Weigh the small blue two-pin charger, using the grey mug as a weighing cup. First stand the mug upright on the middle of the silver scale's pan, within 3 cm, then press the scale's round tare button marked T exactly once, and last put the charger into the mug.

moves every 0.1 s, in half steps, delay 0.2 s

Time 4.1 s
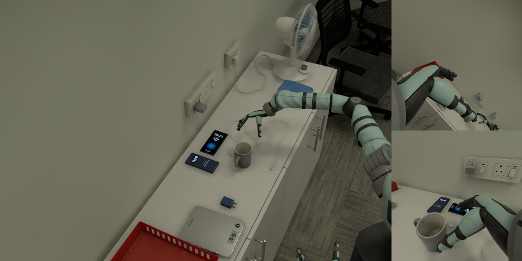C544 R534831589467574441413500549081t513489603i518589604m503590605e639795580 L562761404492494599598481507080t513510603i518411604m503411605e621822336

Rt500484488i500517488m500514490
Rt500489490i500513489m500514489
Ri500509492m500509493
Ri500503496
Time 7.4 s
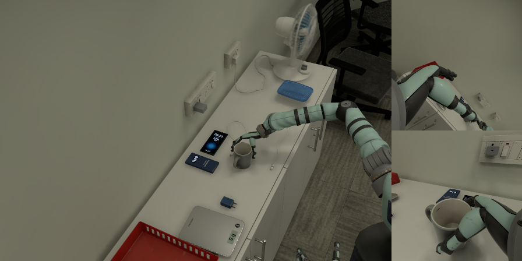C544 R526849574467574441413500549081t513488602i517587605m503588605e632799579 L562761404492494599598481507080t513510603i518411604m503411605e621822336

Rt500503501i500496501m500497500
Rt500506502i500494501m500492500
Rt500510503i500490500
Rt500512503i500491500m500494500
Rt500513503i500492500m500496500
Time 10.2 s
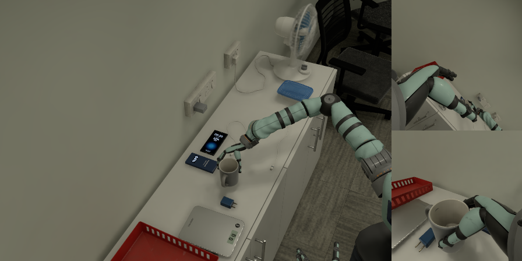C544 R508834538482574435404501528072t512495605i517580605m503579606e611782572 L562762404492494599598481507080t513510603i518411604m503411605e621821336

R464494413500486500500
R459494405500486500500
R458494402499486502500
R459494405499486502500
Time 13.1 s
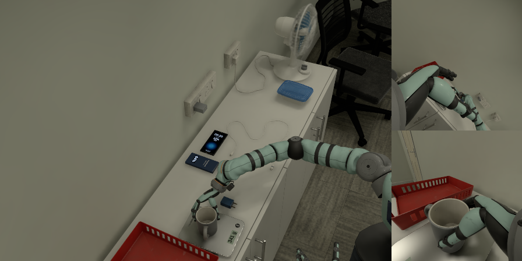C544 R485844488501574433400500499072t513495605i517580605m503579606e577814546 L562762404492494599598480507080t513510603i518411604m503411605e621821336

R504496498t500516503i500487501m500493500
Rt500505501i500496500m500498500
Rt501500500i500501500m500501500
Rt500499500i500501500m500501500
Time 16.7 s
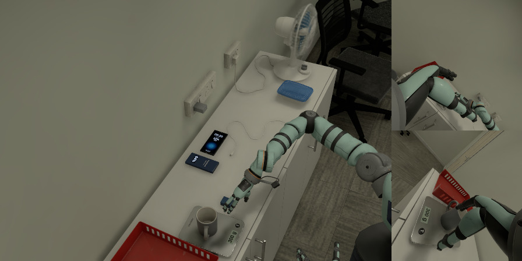C544 R515830491477597499426482436081t513491604i517584606m504590605e590794562 L562761404492494599598481507080t513510603i518411604m503411605e621821336

R520526491526480516500t500504500i500497499m500496500
R508540491526480516500t500506500i500497499m500495500
R497554493526482516500i500496500m500493500
R489562496524484514500t500505500i500495500m500495500
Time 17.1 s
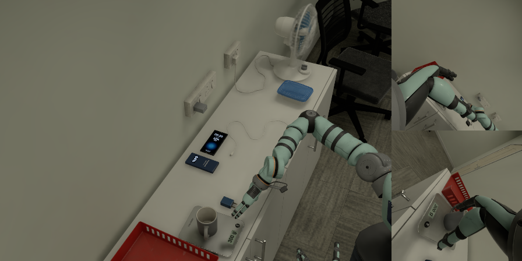C544 R520834489465593514438489422079t513493604i517584606m504586605e590795562 L562761404492494599598481507080t513510603i518411604m503411605e621821336

R485562498521484512500t500505500i500494500m500495500
R488550497515488509500t500506500m500495500
R494534499511492509500i500496500m500495500
R498516499t500505500i500496500m500498500
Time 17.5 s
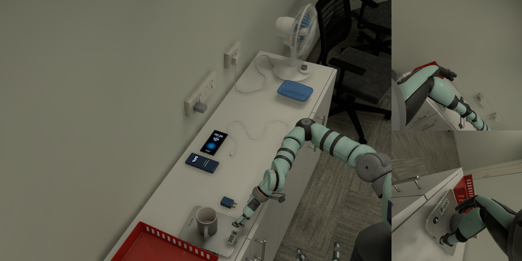C544 R517847489453585525450498414065t513501604i517577605m504579605e588804560 L562762404492494599598481507080t513510603i518411604m503411605e621821336

Rt500513500i500491500m500496500
Rt500501500i501500500m500498500
Rt500497500i500502500
R502496501i500504500
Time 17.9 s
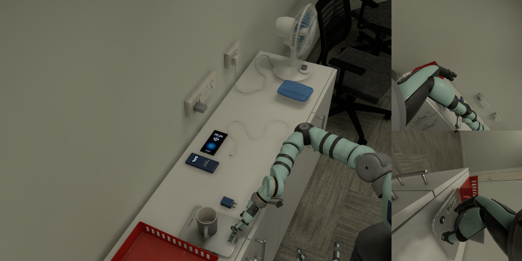C544 R515852488449582527453500412052t513508605i517571605m504574605e587808559 L562761404492494599598481507080t513510603i518411604m503411605e621821336

Rt514504501i500509499m500504501
Rt536524495i502520496m500516501
Rt545545482i504537485m500535495
Rt531560467i504536481m500542487
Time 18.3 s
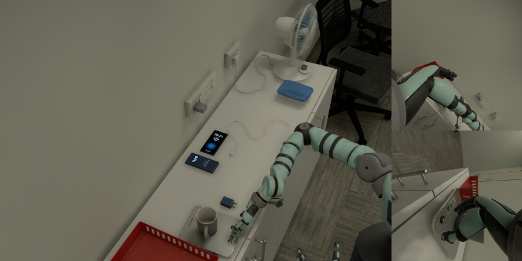C544 R515852489449582527453500412055t516507605i518574605m504574605e588808559 L562762404492494599598481507080t513510603i518411604m503411605e621821336

Rt497562461i503525482m500533485
Rt486541472m500518488
Rt488516490i500503497m500509492
Rt498499502i497494506m500499501
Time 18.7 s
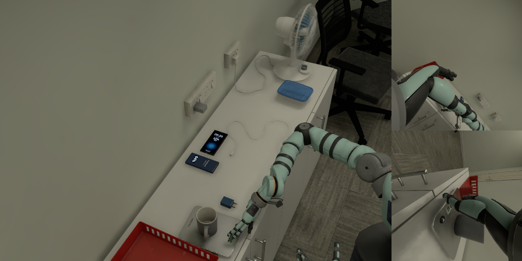C544 R515852489449582527453500412036t564568574i522615587m504618596e588808559 L562761404492494599598481507080t513510603i518411604m503411605e621821336

Rt497488509i492468521m499464516
Rt490477511i493441523m500424503
Rt479467506i495437513m502421471
Rt473464496i499452501m503452459
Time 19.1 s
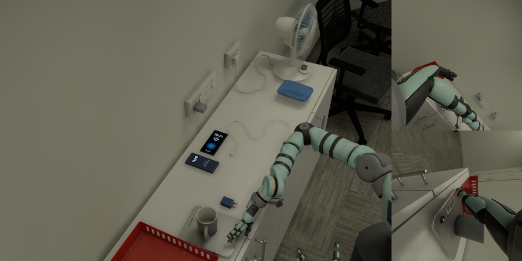C544 R515852489449582527453500412018t550582567i518608593m503615597e588808559 L562761404492494599598481507080t513510603i518411604m503411605e621821336

Rt480475493i501475497m502485472
Rt488485495i501491498
Ri501496499m500499495
Rt499498499i500499500
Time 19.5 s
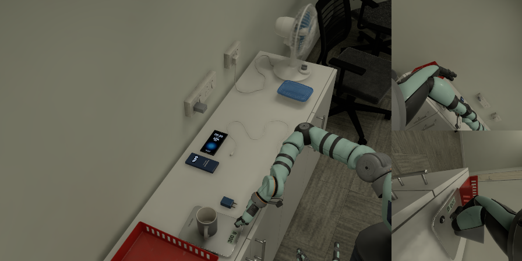C544 R515852489449582527453500412000t524544570i514544606m505537567e588808559 L562761404492494599598481507080t513510603i518411604m503411605e621821336

R503500499t499499499i500498499
R503504499t499499500
R502506501
R500506500
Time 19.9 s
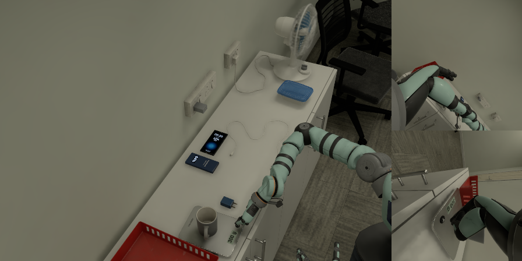C544 R515852488449582527453500412000t519538567i514541605m505536563e588808559 L562761404492494599598481507080t513510603i518411604m503411605e621821336

R500506500t499500500
R502508501
R503508499
R503506499
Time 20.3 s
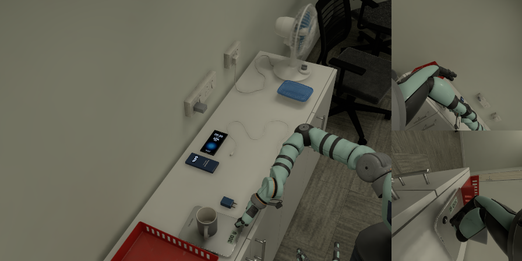C544 R515854489449582527453500412000t518537567i515538604m505536562e588809559 L562762404492494599598481507080t513510603i518411604m503411605e621821336

R502504501
R502504501
R503504499
R503502499
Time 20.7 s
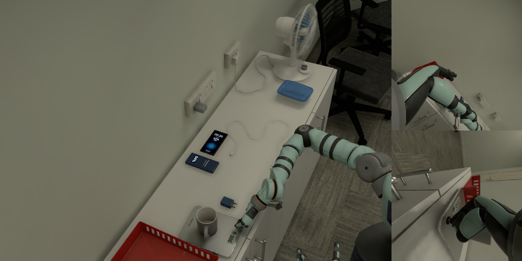C544 R515857489449582527453500412000t518537567i515538604m505536562e588810558 L562761404492494599598481507080t513510603i518411604m503411605e621821336

R503504499
R503506499
R503496499
hold
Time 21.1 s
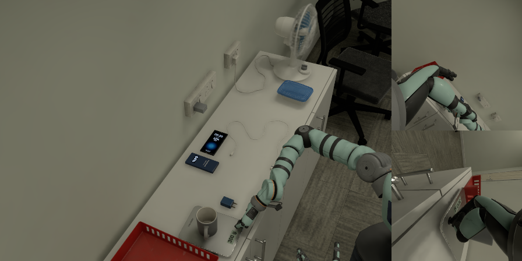C544 R515858489449581527453500412000t518537567i515538604m505536562e588811558 L562761404492494599598481507080t513510603i518411604m503411605e621821336

R500498500
Ri499505502
hold
Ri499503501
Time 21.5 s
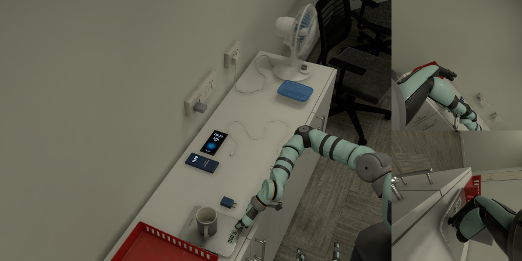C544 R515858489449582527453500412000t518537567i515538604m505536562e588811558 L562762404492494599598481507080t513510603i518411604m503411605e621821336

Ri500503501
R502486501
R502472501
R503460499
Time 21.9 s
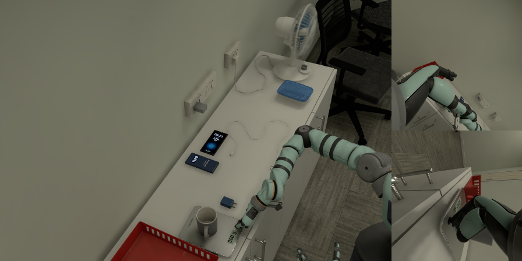C544 R515857489449582527453500412000t518537567i515540604m505536562e588811558 L562761404492494599598481507080t513510603i518411604m503411605e621821336

R503454499i500499500
R503466499
hold
hold
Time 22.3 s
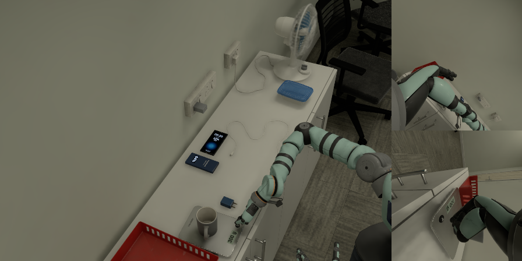C544 R515850489449582527453500412000t518537567i515542605m505536562e588806559 L562761404492494599598481507080t513510603i518411604m503411605e621821336

hold
hold
hold
hold
R502496501
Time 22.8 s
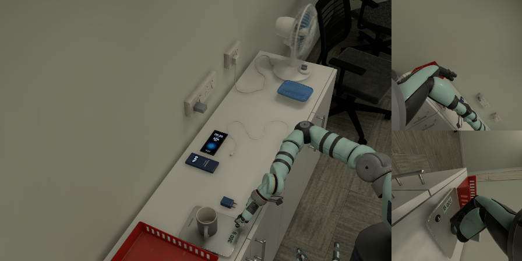C544 R515849489449582527453500412000t518537567i515541605m505536562e587806559 L562762404492494599598481507080t513510603i518411604m503411605e621821336

hold
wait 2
Rt500500504i499505501
Rt499497519i498519503
Rt497479534i498535502
